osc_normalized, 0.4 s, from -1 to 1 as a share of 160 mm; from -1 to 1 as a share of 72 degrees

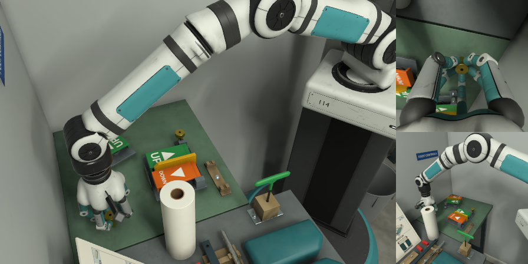R 639 -366 49, -1 0 -100, 20 -98 -1, 22, tips 0 -19 145, 18 -6 146, 11 15 146, -12 15 146, -18 -6 145. Base. Camera 918 59 754, -61 -40 -69, -54 84 0

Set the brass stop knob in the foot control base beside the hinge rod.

[-0.153, -0.201, 0.165, -0.001, -0.008, 0.269, 0.91, 0.000, 0.000, 0.000, 0.000, 0.000, 0.000, 0.000, 0.000, 0.000, 0.000, 0.000, 0.000, 0.000, 0.000, 0.000, 0.000, 0.000, 0.000]
